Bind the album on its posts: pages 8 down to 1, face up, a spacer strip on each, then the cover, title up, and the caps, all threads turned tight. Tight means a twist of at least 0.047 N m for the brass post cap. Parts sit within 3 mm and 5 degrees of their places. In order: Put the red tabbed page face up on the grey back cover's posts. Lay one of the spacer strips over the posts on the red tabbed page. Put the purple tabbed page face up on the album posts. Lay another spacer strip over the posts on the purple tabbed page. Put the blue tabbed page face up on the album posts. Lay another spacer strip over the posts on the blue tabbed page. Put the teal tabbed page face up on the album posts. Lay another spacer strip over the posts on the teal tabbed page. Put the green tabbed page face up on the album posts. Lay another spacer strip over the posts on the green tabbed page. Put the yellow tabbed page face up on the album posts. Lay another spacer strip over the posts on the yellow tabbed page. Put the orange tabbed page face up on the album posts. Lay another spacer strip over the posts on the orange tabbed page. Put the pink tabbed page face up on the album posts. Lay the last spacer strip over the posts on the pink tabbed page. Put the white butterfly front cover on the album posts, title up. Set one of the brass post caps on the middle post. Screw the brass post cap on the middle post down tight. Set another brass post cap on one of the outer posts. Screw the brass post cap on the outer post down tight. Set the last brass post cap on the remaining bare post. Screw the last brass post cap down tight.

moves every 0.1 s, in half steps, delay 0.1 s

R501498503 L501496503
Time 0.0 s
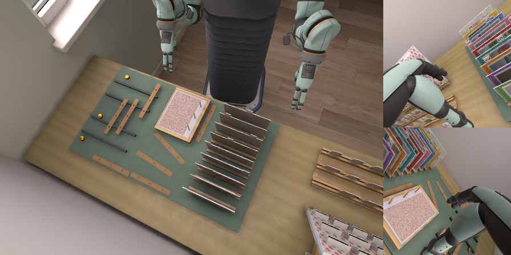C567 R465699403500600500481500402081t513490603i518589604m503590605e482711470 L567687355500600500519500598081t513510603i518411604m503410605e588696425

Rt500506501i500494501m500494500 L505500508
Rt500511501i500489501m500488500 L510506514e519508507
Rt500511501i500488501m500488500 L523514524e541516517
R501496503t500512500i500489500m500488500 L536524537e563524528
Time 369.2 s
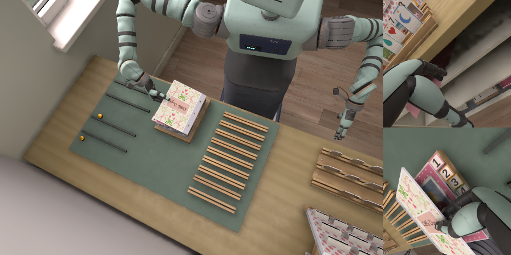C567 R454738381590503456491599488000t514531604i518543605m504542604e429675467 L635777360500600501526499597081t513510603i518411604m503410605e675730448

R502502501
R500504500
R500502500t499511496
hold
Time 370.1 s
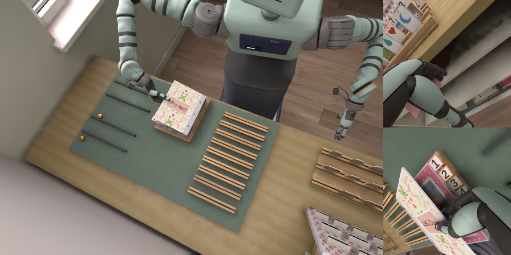C567 R454739381590504456490599488000t513531604i518543605m504542604e429675467 L635777360500600501526499597081t513510603i518411604m503410605e675730448

hold
hold
R502496501502502504500t499506498i500497499m500498499
R502498501507502507500t500501500i500499500m500499500
R503498502513500513500t500499500i500501500m500501500
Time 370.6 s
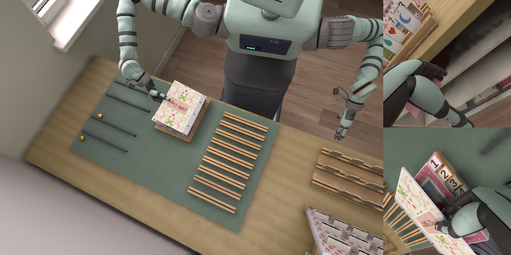C567 R454739381589506455488599490000t513531604i518543605m504542604e429675467 L635777360500600501526499597081t513510603i518411604m503410605e675730448

R504498500519500522500t500499500i500502500m500502500
R506498499523500527500t500498500i500503500m500503500
R506498499525502528500t500497500i500504500m500503500
R506498499525502528500t500492500i500510500m500513500
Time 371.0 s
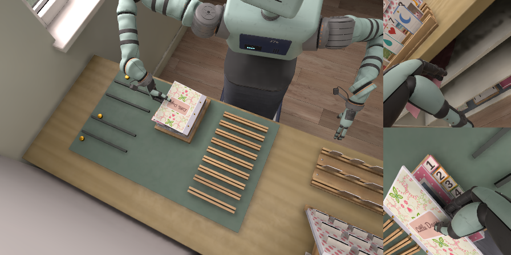C567 R455740381586528458472596505004t513529605i518546605m504544604e429673467 L635777360500600501526499597081t513510603i518411604m503410605e675730448

R504500500527502529500t499489500i500514501m500518500
R503500499523502531500t499492500m499519500
R498500499520500532500i500508500m499509500
R496500502519500533500m499503501
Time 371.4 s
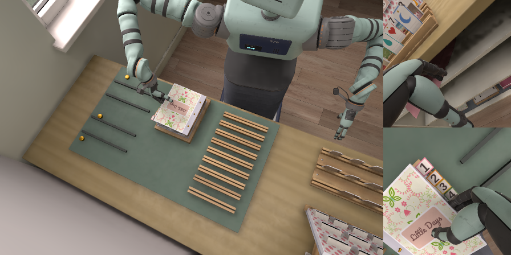C567 R455741381576554464451584522029t513519605i518560606m504562604e428672463 L635777360500600501526499597081t513510603i518411604m503410605e675731448

R494500506518500535500i500503499m500500501
R490500508515500536500m500498501
R482498510515500536500i499501500m500498500
R475494513516500534500i499499500m500498500
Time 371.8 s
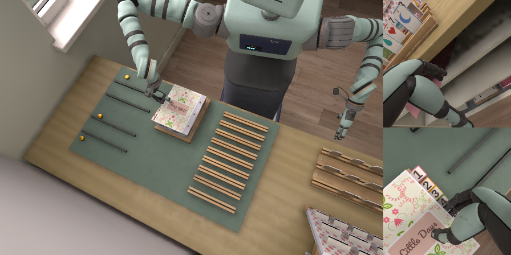C567 R452743382559576472431565532032t512518605i518563605m503562606e426672457 L635777360500600501526499597081t513510603i518411604m503410605e675730448

R473488516518500535500i500498501
R470478517518500535500i500498500
R469468516516500534500
R470462517515498533500i500499500
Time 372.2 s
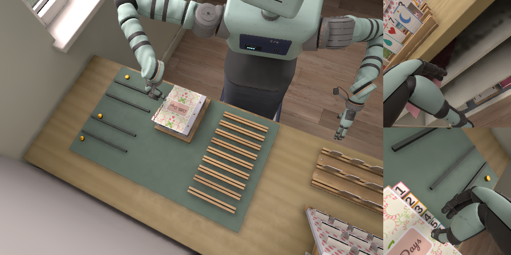C567 R445740386536592483417540539030t512518605i517561605m503561605e426672453 L635777360500600501526499597081t513510603i518411604m503410605e675730448

R474462515514498530500
R482470510512500522500
R491480506508502514500
R497488505
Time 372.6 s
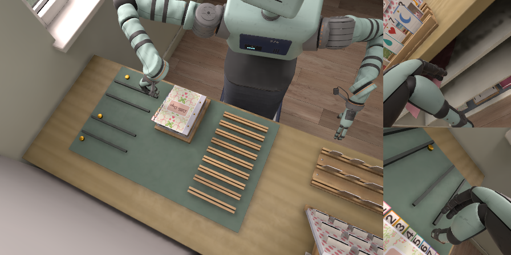C567 R439733388518598492411520542030t512518605i517561605m503561605e425672450 L635777360500600501526499597081t513510603i518411604m503410605e675730448

hold
hold
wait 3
R499498502
hold
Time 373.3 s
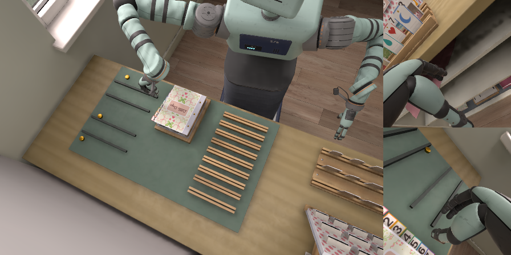C567 R439733389516598492411518542030t512518605i517561605m503561605e425672450 L635777360500600501526499597081t513510603i518411604m503410605e675730448

hold
hold
R492500509
R483504520501504503500
R469510535502508504500
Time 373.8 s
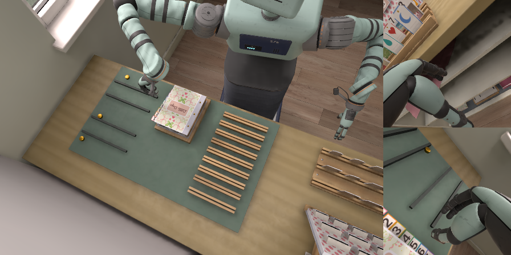C567 R438733389516598492411518542030t512518605i517561605m503561605e425672451 L635777360500600501526499597081t513510603i518411604m503410605e675730448

R456516548504512505500
R440522561505514508500
R429526571505518508500
R427526575505518508500
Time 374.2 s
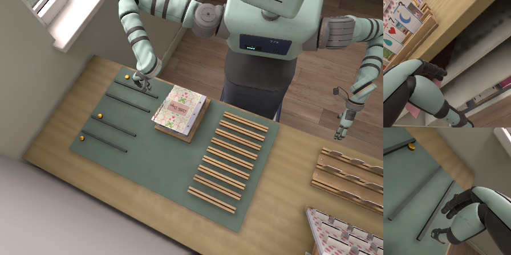C567 R428737399512599494414513550030t512518605i517561605m503561605e428671460 L635777360500600501526499597081t513510603i518411604m503410605e675730448

R426526576506518509500
R426528576506518509500e515496536
R428526573506518509500e512500529
R435522565505516508500e510500518
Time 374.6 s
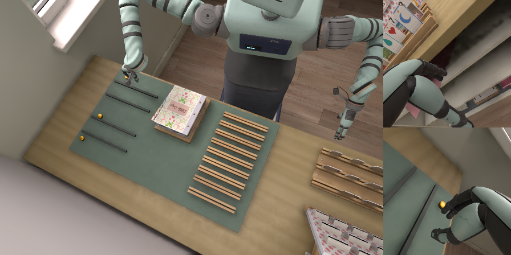C567 R411744416506600497422507562030t512518605i517561605m503561605e432668470 L635777360500600501526499597081t513510603i518411604m503410605e675730448

R447520554505514508500e506500513
R464512539503510507500
R481506523502506504500
R493500512
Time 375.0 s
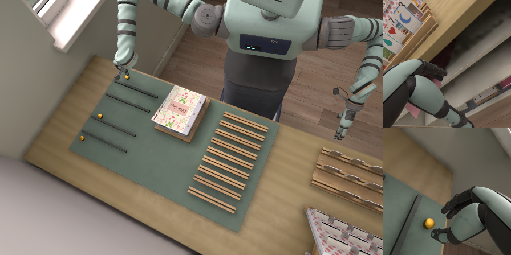C567 R399749427501600499428501570030t512518605i517561605m503561605e434668474 L635777360500600501526499597081t513510603i518411604m503410605e675730447

hold
hold
hold
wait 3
R501496498
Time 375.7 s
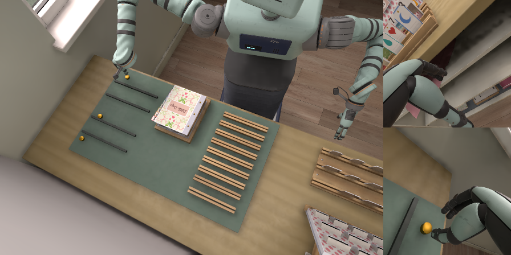C567 R398749429501600500429500571030t512518605i517561605m503561605e434668474 L635777360500600501526499597081t513510603i518411604m503410605e675731447

hold
R502498501
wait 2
R502502501
R502508501
